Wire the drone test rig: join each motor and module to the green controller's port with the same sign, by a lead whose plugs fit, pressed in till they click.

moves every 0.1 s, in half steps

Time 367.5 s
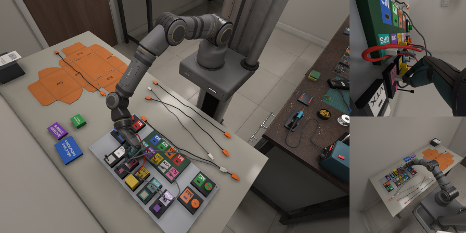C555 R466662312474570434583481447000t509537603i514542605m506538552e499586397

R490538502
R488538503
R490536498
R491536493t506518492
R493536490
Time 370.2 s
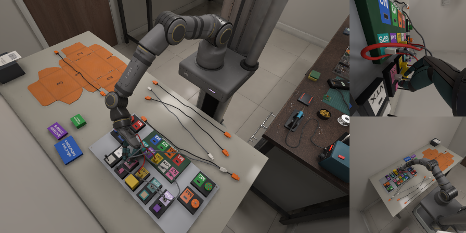C555 R465661312474572436583482447008t513525605i513555605m506537560e500584397

Ri500499500m500500502
R502496504
R504490509t500501499i500497500
R505482515
R508474523
R517458539501500497500e506446530
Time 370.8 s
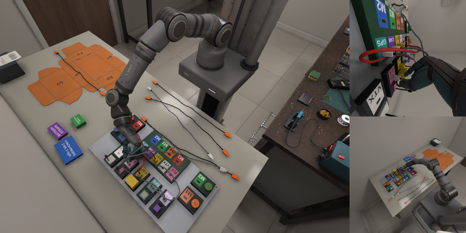C555 R466659314474572436583483447006t513526604i513553605m506537562e500581399

R526438556
R542420571505502491500
R558414578511508484500
R570422566516518471500
R574438551521528458500
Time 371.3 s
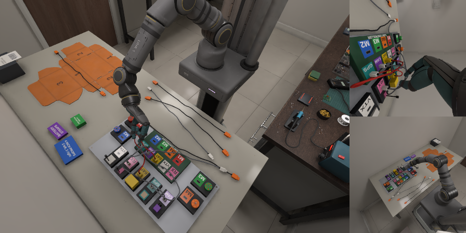C555 R475644327477577440579479442006t513526604i513553605m506537562e508561408

R574456531523536448500
R574468516523538447500
R574480505523540447500
R575488498520542446500
R576496493518544446500
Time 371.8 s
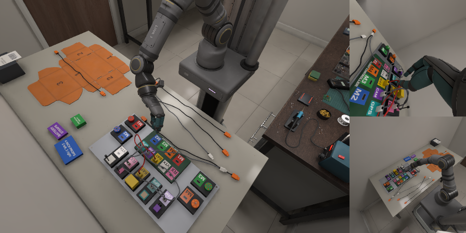C555 R491638331494591458548466419006t513526604i513553605m506537562e519551412

R578502488516544447500t500498500i500502500
R578506484516544447500
R581512480516542445500
R582518478516542445500
R585524474514542446500
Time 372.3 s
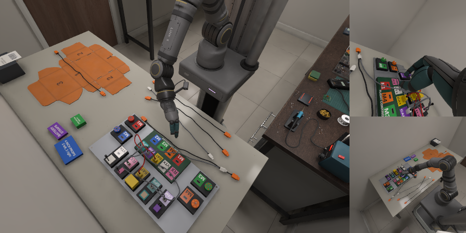C555 R509639328519592467506465406008t513525604i513555605m506537562e525548412

R588530471514542446500
R589534470514542446500
R589540468512542447500
R588548466511540450500
R587556464508538453500
